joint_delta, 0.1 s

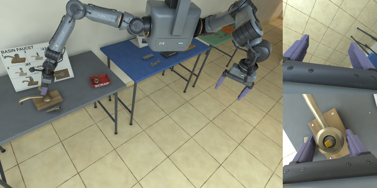R joints 26 109 -93 82 -17 1 -20, 114 -855 122, 7 -42 -90, -99 -16 0, 72. L joints 131 -2 -136 54 -75 62 -84, 601 81 494, 0 -9 -100, -68 -73 6, 94. Torso joints 647. Base. Camera 1046 -469 993, -67 22 -71, 20 97 11

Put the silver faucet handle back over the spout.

R508532517523477506491502
